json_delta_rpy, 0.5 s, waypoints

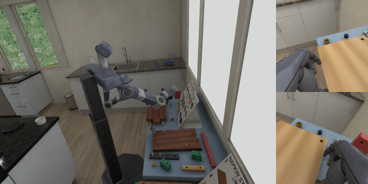R 617 -23 38, -24 22 -95, 69 72 0, 42, tips 7 9 124, 12 88 124, 6 44 74, -10 41 66, -21 39 60. L 471 105 34, 38 -29 -88, -60 -80 0, 43, tips 5 -7 123, 12 -88 124, 6 -43 74, -10 -40 66, -21 -39 59. Base. Camera -327 -1147 887, 43 79 -43, 84 -53 -13

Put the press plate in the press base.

{"right": {"position": {"x": -9.2, "y": 8.6, "z": 37.2}, "rotation": {"roll": 0.8, "pitch": 0.8, "yaw": 1.0}, "grip": 0.47, "thumb": {"thumb_x": 21.8, "thumb_y": -4.2, "thumb_z": 0.3}, "index": {"index_x": 7.1, "index_y": -3.2, "index_z": 1.1}, "middle": {"middle_x": 0.0, "middle_y": 0.0, "middle_z": -0.1}, "ring": {"ring_x": -0.1, "ring_y": 0.1, "ring_z": -0.8}, "little": {"little_x": -0.1, "little_y": 0.4, "little_z": -0.4}}, "left": {"position": {"x": 3.5, "y": -7.5, "z": 40.1}, "rotation": {"roll": -0.9, "pitch": -1.2, "yaw": -0.5}, "grip": 0.43, "thumb": {"thumb_x": 13.0, "thumb_y": 0.4, "thumb_z": 1.4}, "index": {"index_x": 3.7, "index_y": 2.6, "index_z": 1.4}, "middle": {"middle_x": 0.0, "middle_y": 0.0, "middle_z": -1.0}, "ring": {"ring_x": 0.0, "ring_y": 0.0, "ring_z": -1.0}, "little": {"little_x": 0.3, "little_y": 0.0, "little_z": 0.0}}, "base": {"forward": 0.0, "left": 0.1, "turn_left": 0.0}}
